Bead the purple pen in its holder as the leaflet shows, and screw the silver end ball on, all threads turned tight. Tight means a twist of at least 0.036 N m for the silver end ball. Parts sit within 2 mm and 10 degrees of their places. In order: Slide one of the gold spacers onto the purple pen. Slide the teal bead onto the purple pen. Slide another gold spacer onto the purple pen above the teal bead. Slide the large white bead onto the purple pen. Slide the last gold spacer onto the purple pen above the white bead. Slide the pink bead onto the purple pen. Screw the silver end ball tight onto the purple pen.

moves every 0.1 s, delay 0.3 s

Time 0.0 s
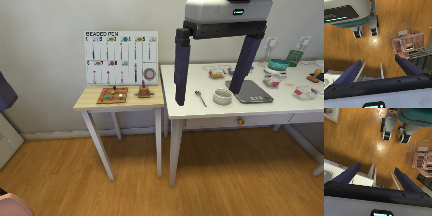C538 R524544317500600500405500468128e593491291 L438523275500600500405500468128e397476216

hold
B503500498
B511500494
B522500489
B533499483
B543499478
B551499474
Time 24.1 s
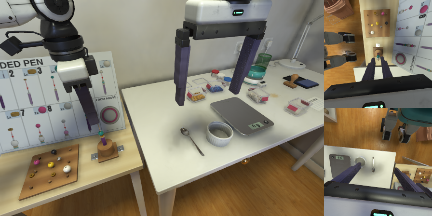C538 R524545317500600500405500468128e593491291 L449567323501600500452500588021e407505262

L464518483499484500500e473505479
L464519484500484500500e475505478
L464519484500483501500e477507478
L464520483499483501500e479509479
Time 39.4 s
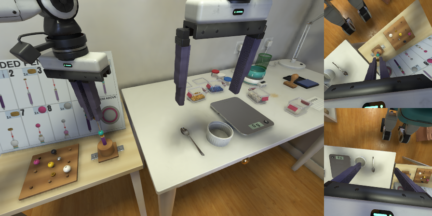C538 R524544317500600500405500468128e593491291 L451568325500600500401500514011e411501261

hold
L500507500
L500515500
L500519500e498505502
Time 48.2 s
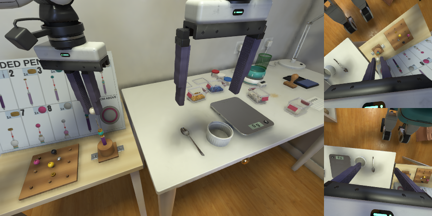C538 R524545317500600500405500468128e593491291 L451563325500600500400500509018e412499261

L499506500
L499505500e500498499
L500505500
L501505500
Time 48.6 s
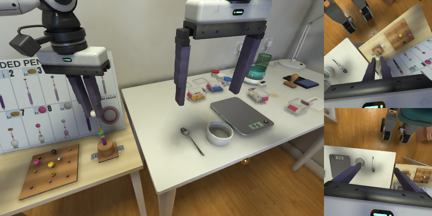C538 R524545317500600500405500468128e593491291 L451565325500600500400500509018e412500262

L500506500
L500505500
hold
hold
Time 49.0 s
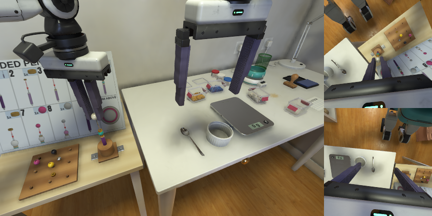C538 R524545317500600500405500468128e593491291 L451568325500600500400500509018e412500262

hold
L500506500
L500513500
L500517500
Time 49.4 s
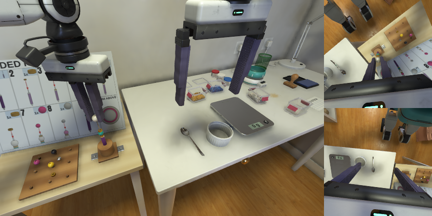C538 R524545317500600500405500468128e593491291 L451569325500600500400500509018e411501262

L500516500
L500513500
L500510500
L500505500
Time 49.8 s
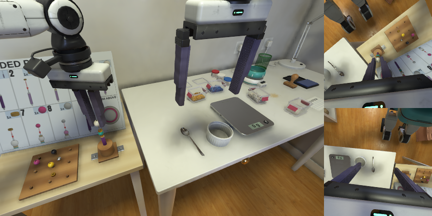C538 R524545317500600500405500468128e593491291 L451575325500600500400500509018e411503263

hold
L500500500
hold
L500500500500500500510
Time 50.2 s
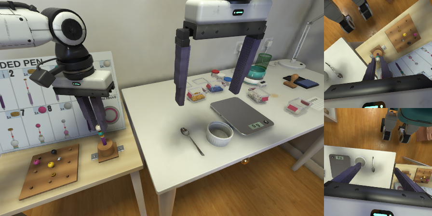C538 R524545317500600500405500468128e593491291 L451578325500600500400500509018e410505263

L500500500500500500506
hold
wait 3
L500498500
L500487500
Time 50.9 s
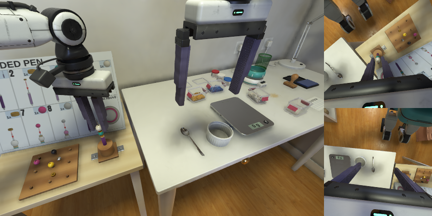C538 R524545317500600500405500468128e593491291 L451579325500600500400500509024e410505263

L499475499e503488495
L492471494e497485490
L482477488e487488485
L473495483500499500500
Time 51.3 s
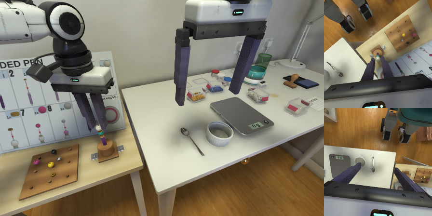C538 R524545317500600500405500468128e593491291 L451575325500600500400500509024e410504263

L467514479
L465523478500499500500
L466526478500498500500e470508478
L467528478e473509478
